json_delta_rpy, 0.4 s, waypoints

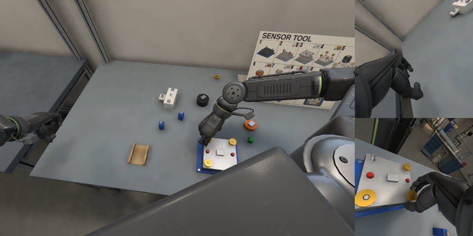R 292 -233 61, 0 -1 -100, -38 93 -1, 34, tips 13 16 104, 20 63 105, 5 62 105, -8 34 52, -18 34 48. L 492 256 132, 0 0 -100, -92 40 0, 20, tips 14 -17 90, 14 -62 92, 5 -36 62, -8 -34 55, -18 -32 50. Base. Head -23 57. Camera 117 -27 582, 50 -21 -84, -39 -92 0

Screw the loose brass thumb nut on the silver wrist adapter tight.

{"right": {"position": {"x": -0.1, "y": 1.5, "z": 1.3}, "rotation": {"roll": 0.3, "pitch": 0.3, "yaw": 58.3}, "thumb": {"thumb_x": -0.2, "thumb_y": -0.2, "thumb_z": 0.0}, "index": {"index_x": -0.1, "index_y": -0.2, "index_z": 0.1}, "middle": {"middle_x": 0.0, "middle_y": 0.1, "middle_z": 0.0}, "ring": {"ring_x": 0.0, "ring_y": 0.0, "ring_z": 3.7}, "little": {"little_x": 0.9, "little_y": -0.9, "little_z": 2.2}}, "left": {"position": {"x": -0.5, "y": 0.7, "z": 0.1}, "rotation": {"roll": 0.0, "pitch": 0.1, "yaw": 0.3}, "grip": 0.25, "thumb": {"thumb_x": 0.0, "thumb_y": 0.8, "thumb_z": 0.6}, "index": {"index_x": 0.7, "index_y": 0.2, "index_z": -0.3}, "middle": {"middle_x": 0.0, "middle_y": 0.0, "middle_z": 0.1}, "ring": {"ring_x": -0.1, "ring_y": 0.0, "ring_z": -0.2}, "little": {"little_x": 0.6, "little_y": 0.0, "little_z": -0.6}}, "base": {"forward": -0.3, "left": 0.2, "turn_left": 0.0}}
